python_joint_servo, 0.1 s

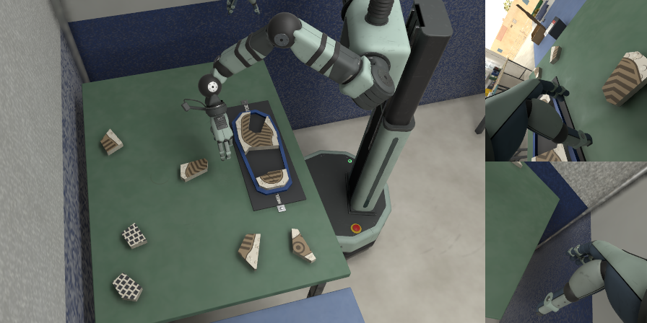R joints 156 44 44 127 58 -2 -15, 460 -219 211, -1 0 -100, 100 0 -1, 81, tips 13 -10 103, 18 89 104, 3 90 105, -11 90 102. L joints 125 -10 3 84 47 -53 89, 499 285 73, -1 0 -100, 44 -90 0, 70, tips 12 2 104, 20 -80 105, 5 -81 105, -8 -34 55. Torso joints 711. Base. Camera 378 1122 1178, 4 -58 -81, -100 -7 0
right.servo_j([2.718, 0.772, 0.767, 2.222, 1.017, -0.036, -0.258])
right.gripper.move(0.081)
right.move_thumb(0.013, -0.010, 0.103)
right.move_index(0.018, 0.089, 0.104)
right.move_middle(0.003, 0.090, 0.105)
right.move_ring(-0.011, 0.090, 0.102)
left.servo_j([2.178, -0.167, 0.045, 1.471, 0.827, -0.932, 1.550])
left.gripper.move(0.070)
left.move_thumb(0.012, 0.002, 0.104)
left.move_index(0.020, -0.080, 0.105)
left.move_middle(0.005, -0.081, 0.105)
left.move_ring(-0.008, -0.034, 0.055)
torso.move(0.711)
base.move(0.000, 0.000, 0.000)

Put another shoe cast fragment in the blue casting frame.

right.servo_j([2.717, 0.772, 0.767, 2.221, 1.017, -0.037, -0.258])
left.servo_j([2.010, -0.186, -0.141, 1.153, 0.812, -1.103, 1.434])
left.move_middle(0.005, -0.082, 0.105)
